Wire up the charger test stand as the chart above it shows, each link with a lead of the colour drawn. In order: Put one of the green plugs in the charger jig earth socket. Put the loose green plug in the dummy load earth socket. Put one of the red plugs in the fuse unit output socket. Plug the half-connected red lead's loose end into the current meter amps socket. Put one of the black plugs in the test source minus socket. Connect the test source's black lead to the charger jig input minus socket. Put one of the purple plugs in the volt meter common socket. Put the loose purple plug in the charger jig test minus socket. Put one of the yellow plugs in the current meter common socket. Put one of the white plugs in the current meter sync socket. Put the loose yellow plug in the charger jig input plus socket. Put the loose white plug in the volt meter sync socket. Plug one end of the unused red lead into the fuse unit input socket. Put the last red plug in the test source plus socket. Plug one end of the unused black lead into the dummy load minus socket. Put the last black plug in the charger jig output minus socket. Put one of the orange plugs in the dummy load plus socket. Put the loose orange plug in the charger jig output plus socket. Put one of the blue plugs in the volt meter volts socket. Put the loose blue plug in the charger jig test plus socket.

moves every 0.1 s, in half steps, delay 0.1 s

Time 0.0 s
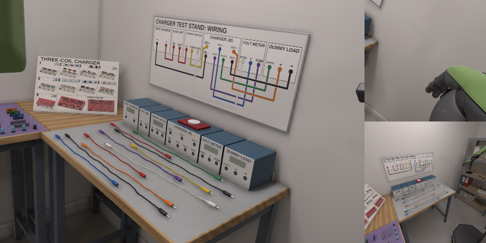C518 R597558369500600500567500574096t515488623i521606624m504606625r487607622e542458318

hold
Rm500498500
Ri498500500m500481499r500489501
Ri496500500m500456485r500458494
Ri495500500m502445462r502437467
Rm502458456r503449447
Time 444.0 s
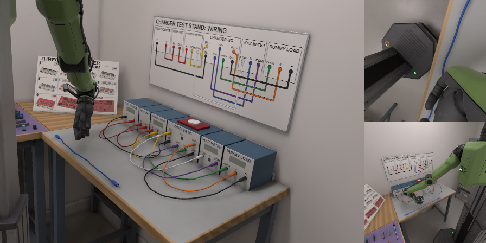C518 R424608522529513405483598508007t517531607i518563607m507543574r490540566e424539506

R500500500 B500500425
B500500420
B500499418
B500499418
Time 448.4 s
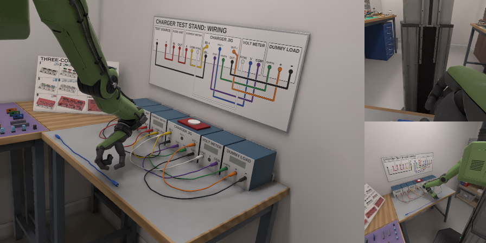C518 R455626487519588456420487441007t517531607i518563607m507543574r490540566e447547471

R491508502508482520500
R494504501506490511500
hold
R500500498500500500500
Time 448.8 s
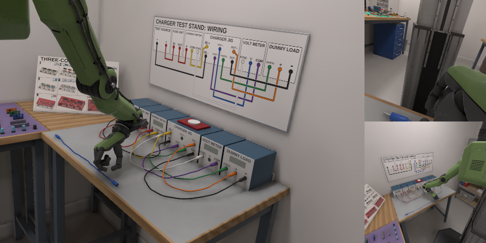C518 R454627488513591461427483434007t517531607i518563607m507543574r490540566e446548470

hold
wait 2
R500500500
R502504498502500500500
R505512495506500499500
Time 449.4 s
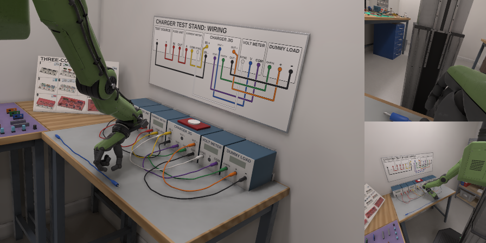C518 R454627487514591461427483434007t517531607i518563607m507543574r490540566e446548470

R508518491511502498500
R509524488513502497500
R509526488515500497500
R508526489515498497500
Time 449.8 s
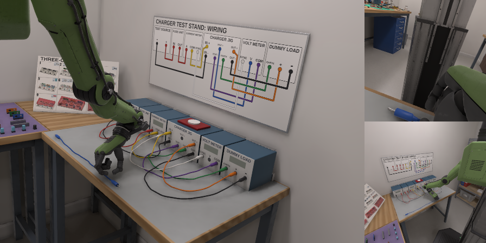C518 R455631486515593468426489433007t517531607i518563607m507543574r490540566e445553463

R506522493515498497500
R503516496511498498500
R500510498506498499500
hold
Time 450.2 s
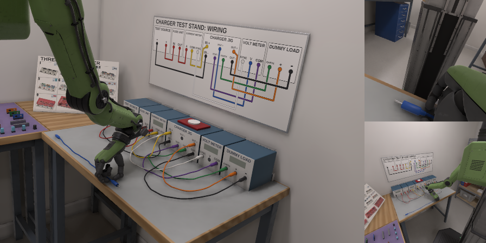C518 R456635485517596476427496432006t518532606i518563607m507543574r490540566e443556459

hold
hold
Rt500504501i501495500
hold
hold
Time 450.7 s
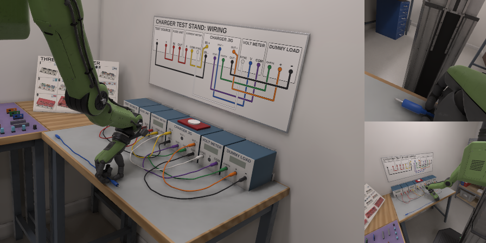C518 R457635485517596477427497432003t518534606i518560608m507543574r490540566e443556458

R498504498i500495500
Rt499501501
Rt499498501i500495501
Rt499496501i500495500
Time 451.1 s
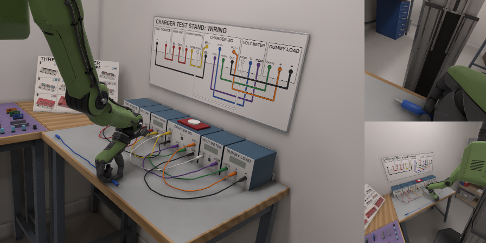C518 R457635485517596477427497432000t518536606i519555608m507543574r490540566e443556458

Rt500501500i501497499r500500499
R498504498500500500500t500506498i501495497m500500497r500500497
Rt500509497i501494496
R500498498496502499500m500500497r500500497
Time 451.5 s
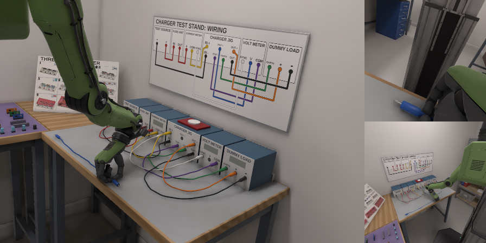C518 R456635485517596478427497432000t518536605i519552607m507543573r490540564e443556458

R504488501488504498500m500500497r500500497
R514478501481512492500m500500497
R527472497477520483500t500504499i501496498m500500497r500500497
R537472491477528473500t500503499i501497498m500500497r500501497
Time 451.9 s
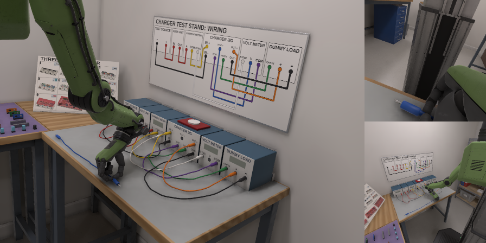C518 R458632485519593468423494436000t518537606i519552608m507543569r490540561e446553463

R545474489479534465500m500500497
R548478485479538461500m500501498
R550480486482540459500r500501499
R546482487484540458500
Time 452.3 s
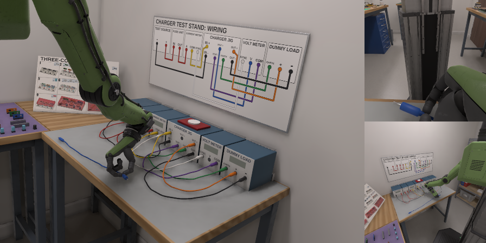C518 R468627481530580449410506457000t518537606i519553608m507544566r490541558e453550465

R546484487486540458500
R544486487488540459500
R546486487488540459500
R543486489490540459500
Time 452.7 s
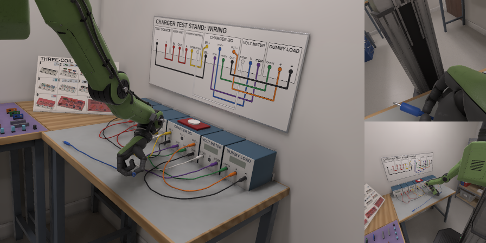C518 R477623478535565432407531482000t518537606i519553608m507544566r490542558e458549464

R541486488490540459500
R537488487490540459500
R539486488491542457500
R537488489490542459500
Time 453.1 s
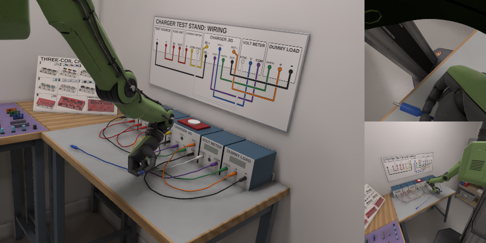C518 R486620475530549418418557504000t518537606i519553608m507544566r490542558e463548463

R535488489490542459500
R533488490490542459500
R533488490492542460500
R533490490492542461500
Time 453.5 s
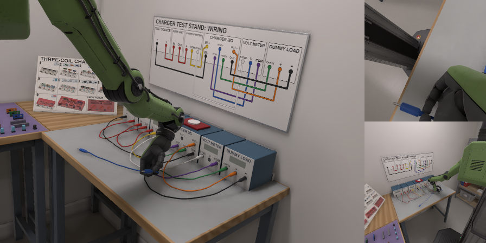C518 R492617473516536408442579521000t518537606i519553608m507544566r490542558e468547461

R533490490490544461500
R531490490490544461500
R531492490492544461500
R529494490492544461500
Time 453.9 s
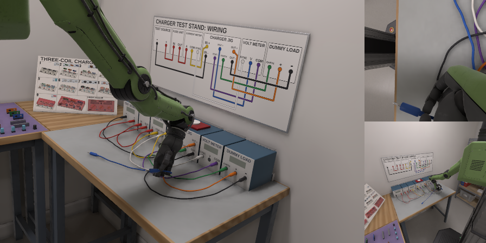C518 R498614470496528404474592528000t518537606i519553608m507544566r490542558e473545459

R530492492492544461500
R528492492491542463500
R528494492493540466500
R524494493494536470500
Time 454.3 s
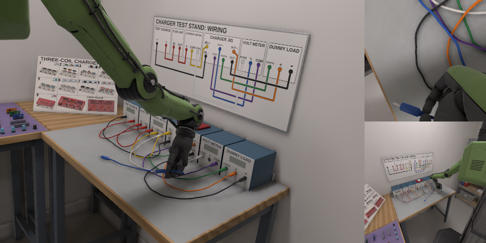C518 R503613469474526407507596525000t518537606i519553608m507544566r490542557e477543457

R520496494495530474500
R515496497495522483500
R507498497498510491500
hold
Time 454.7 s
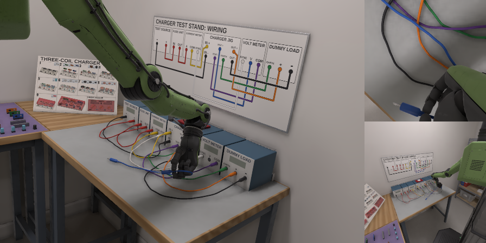C518 R507612468460528413527595519000t518537606i519553608m507544566r490542557e479542457

R498500500
R498500500500500500500
R502500500499504496500
R508498502499514485500
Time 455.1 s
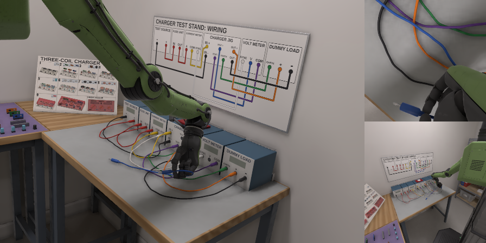C518 R507612468460529413528594518000t518537606i519553608m507544566r490542557e479543456

R514498503501522474500
R516498503501530464500
R514498503502536460500
R514498503503540458500
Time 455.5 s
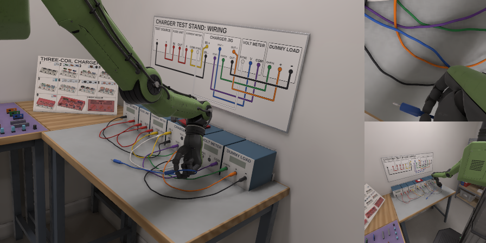C518 R509612469453538421548587513000t518537606i519553608m507544566r490542557e478546451

R512500502505542458500
R512500502505542458500
R508502500507542458500
R506502499509542459500
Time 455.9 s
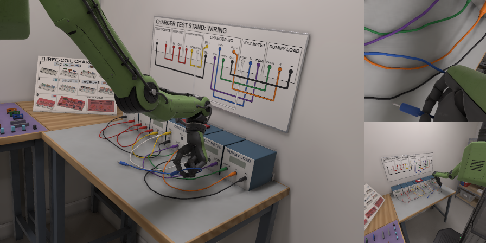C518 R511613470445556437573568497000t518537606i519553608m507544566r490542557e477550443

R505502497510542459500
R505500497510544461500
R501502496512544462500
R501502496514544464500
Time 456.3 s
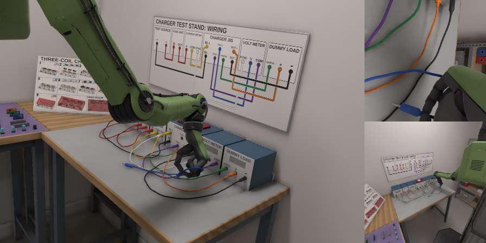C518 R512614470448575459585546476000t518537606i519553608m507544566r490542557e475553435

R497502493516544464500
R498500491518546465500
R494502491519546465500
R494500491521546468500
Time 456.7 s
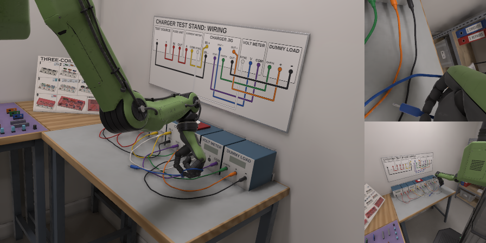C518 R513615470460590483584528454000t518537606i519553608m507544566r490542557e471556425

R490500488521546470500
R488498487522546472500
R487498485524546472500
R485498485526546473500
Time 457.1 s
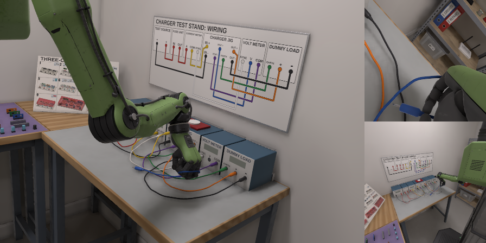C518 R511615468479598508571520432000t518537606i519553608m507544566r490542557e468558415

R481496482528548475500
R480496479529548477500
R478494479529548479500
R478494477528546481500
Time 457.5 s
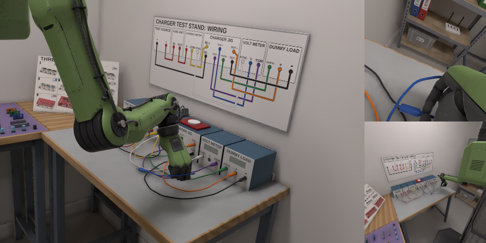C518 R509614465503595530549525416000t518537606i519553608m507544566r490542557e463559404

R478494479528542485500
R480494479525536489500
R484494487518526493500
R493498494509514498500
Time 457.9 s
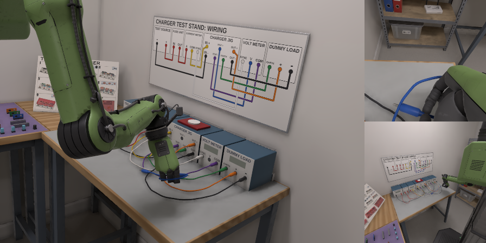C518 R505612461523587543527537411000t518537606i519553608m507544566r490542557e459558396

R498500500
R500500500500500500500
hold
R500500500
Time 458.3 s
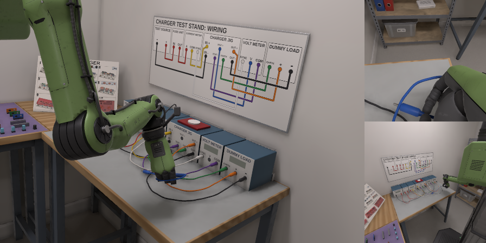C518 R505612461525586544524539411000t518537606i519553608m507544566r490542557e459558395

B500500503
B500500513
B500500529
B500500545
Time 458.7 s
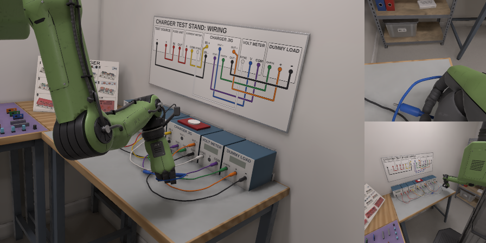C518 R504612463524586545526539412000t518537606i519553608m507544566r490542557e460558398

R499500504 B500500558
B500500567
B500500574
B500500576
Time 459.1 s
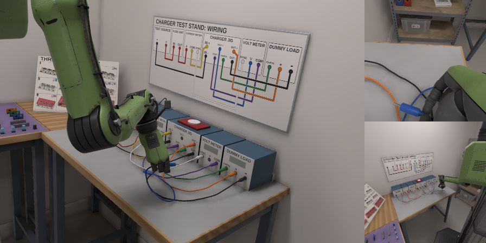C518 R495612483516586548541539417000t518537606i519553608m507544566r490542557e463558412

B500500576
B500500573
B500500566
B500500556
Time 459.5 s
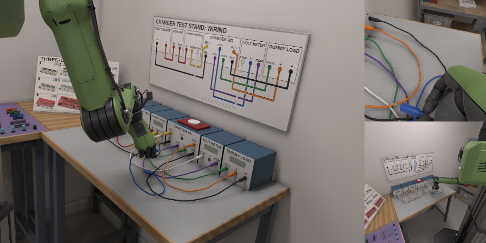C518 R480612504505586550557539428000t518537606i519553608m507544566r490542557e463558428

B500500543
B500500529
R500498498 B500500513
hold
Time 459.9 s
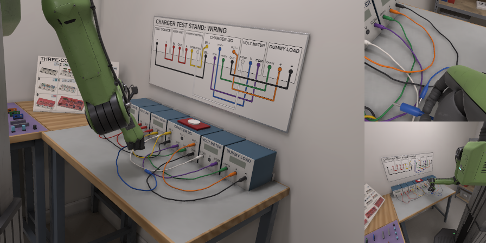C518 R470612514500586551565538435000t518537606i519553608m507544566r490542557e462558435

R500500498
hold
hold
hold
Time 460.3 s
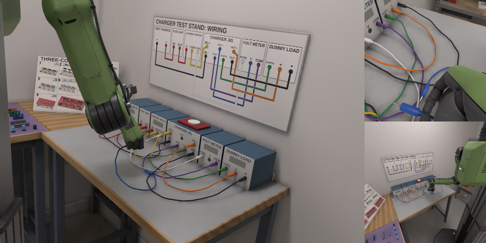C518 R470612514500586551565539435000t518537606i519553608m507544566r490542557e462558434

R526512503497500495500
R556524506492500490500
R587528506489500485500
R604526503487500483500
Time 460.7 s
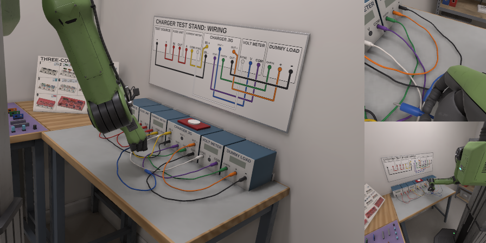C518 R477615515504588548567533433000t518537606i519553608m507544566r490542557e466557437

R615520499488500481500i500496498
R615510495488502481500t500505498i500495498m500500499
R617504489490502481500i501494497m500501498r500501499
R617502488490504481500t500506497
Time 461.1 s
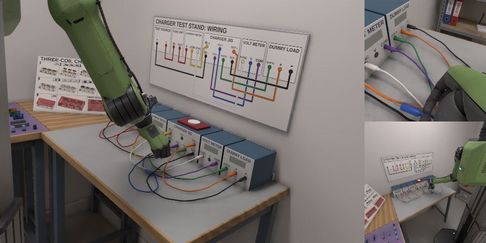C518 R500619514516591539570518431000t518537606i519553608m507544565r490542557e474552443

R611508488491504486500t500504498i501496498
R601514494492504490500m500499502r500499501
R577520504t500505498i501495497r500499502
R553522511498502500500t500504498i500496497m500499503
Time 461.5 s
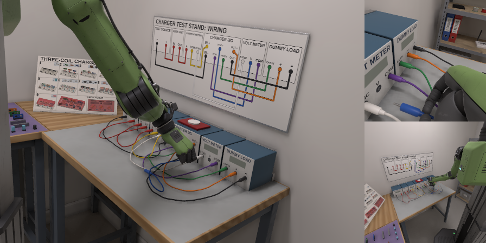C518 R523622512525591533569508428000t518537606i519552608m507544565r490542557e478549449

R532520513500502502500r500499502
R520512512
R511504508
R504500503
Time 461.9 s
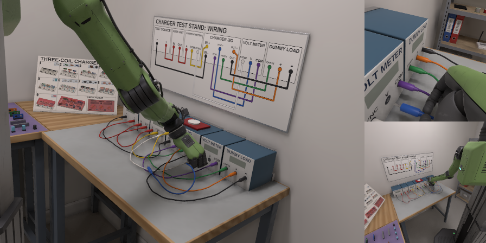C518 R529626515524591533568508428000t518537606i519553608m507544567r490541559e478548455

Ri501496498m500500499r500501499
hold
hold
R500500500502500498500
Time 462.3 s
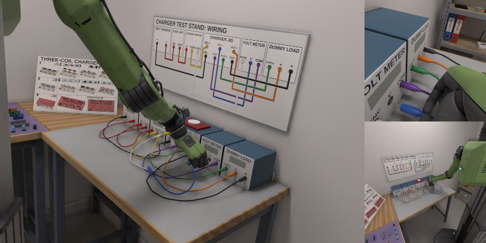C518 R529626515524591533569508428000t518537606i519553608m507544566r490542559e478548455

R500500498509498498500
R503500496515498497500
R503500496513498497500
R504500501
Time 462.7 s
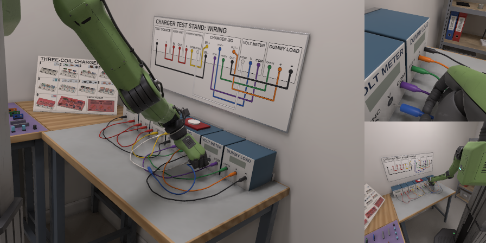C518 R530626515525588539569512429000t518537606i519553608m507544566r490542559e479548451

R505500507
R506500509
R505500507
R504500503
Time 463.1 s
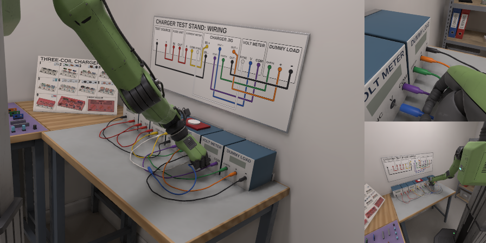C518 R531626516525588541570513429000t518537606i519553608m507544566r490542559e479548453

hold
hold
R502500502
hold
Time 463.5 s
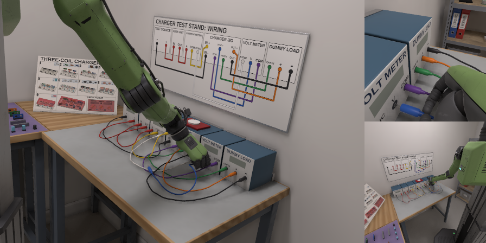C518 R531626516525588541570513429000t518537606i519553608m507544566r490542559e479548453

R505500505502500500500
R512500511m500501499r500500499
R517500516504500501500t501505498i501495497
R519498518t501506498i501494497m500501498r500501498
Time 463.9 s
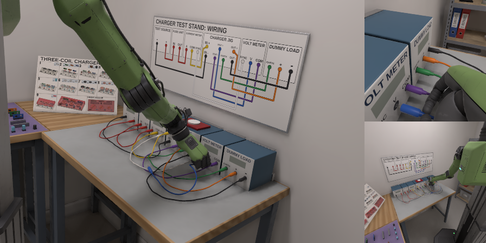C518 R533626517525588541570513429000t517537606i519553608m507544565r490542558e479548455

R519498518t501507497i501493496
R520496521502500500500i501492496m500500498
R520498521t503508496i502492495
R522498521t503508496
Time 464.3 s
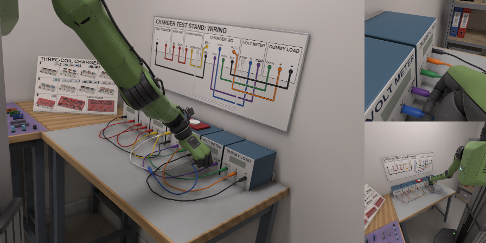C518 R534625519525587542569514429000t515537606i519553608m507545563r490543556e478547457

Rr500500499
R525496528
R519496524
R510496519
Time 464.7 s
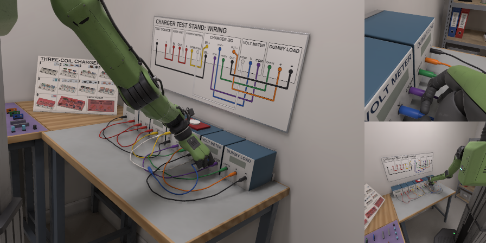C518 R534626518526588541568513428000t517535606i522551609m507545563r490543556e478547457

R507498514
hold
hold
R502502502500500500500
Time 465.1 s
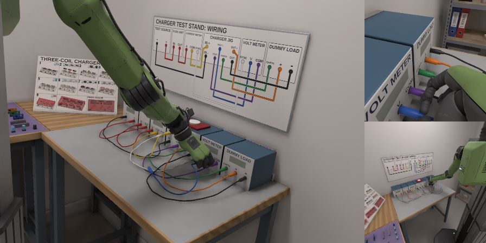C518 R534626518526587541569514429000t517535606i523551609m507545563r490543556e479547456

hold
hold
R502500502
R500500500500500500500
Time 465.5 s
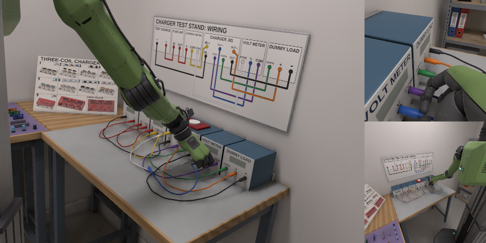C518 R534626518526587541568514428000t518536606i523552609m507545563r490543556e479548456

hold
hold
hold
hold
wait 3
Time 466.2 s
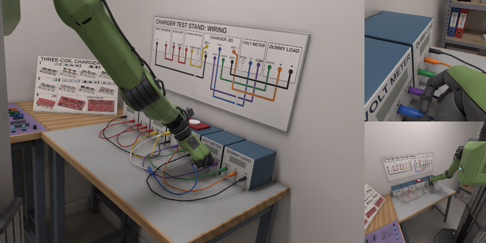C518 R534626518526587541568513428000t518536606i523552609m507545563r490543556e479548456

hold
Rt501509496r500500501
Rt500504498i496498496m499499504r500499504
Rt500498500i495506498m499499506r500499507
R500500498t500495501i496510499m500498508r500498509
Ri498511500m500499508r500498507
Rt500497500i498511502m500500505
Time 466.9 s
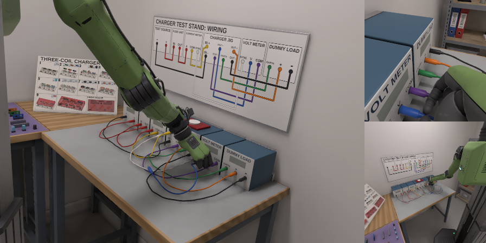C518 R533625518526587541568514428001t517533607i519556606m506543570r490541564e479547456

Ri497510502
Rt500500499i497509502m500501501
R502496490500498498500i498509503
R498474481499498494500
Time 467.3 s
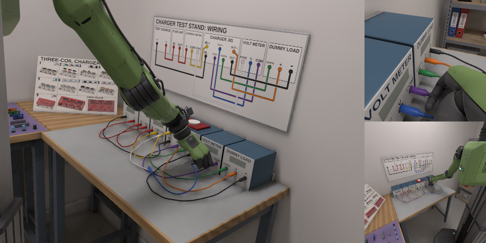C518 R533625518526587541568514428006t517531606i518561606m506543574r490540566e479547455

R487452475498496491500
R469436473498488489500i499501500
R450434473496476491500i500495499
R433438476495458495500i501494499
